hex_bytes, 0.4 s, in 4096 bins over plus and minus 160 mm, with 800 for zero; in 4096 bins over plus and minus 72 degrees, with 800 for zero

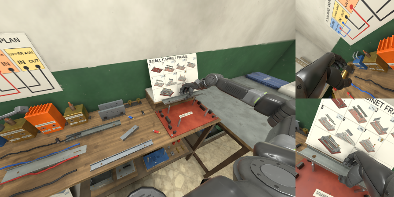R 265 446 562, -24 97 -3, -38 -6 92, 34, tips 15 22 124, 21 72 125, 4 72 125, -12 72 122, -28 71 109. L -633 345 197, -53 85 1, 79 51 -34, 45, tips 15 -17 124, 21 -76 126, 4 -77 125, -12 -77 122, -28 -79 109. Base. Head -22 39. Camera 588, 0 64 77, 100 -1 0

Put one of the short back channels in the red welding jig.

7D77A687A800800800CAE8008008008008008008008008008008008008008008007FE8027FC80080080086D800800800800800800800800800800800800800800800800800800800800
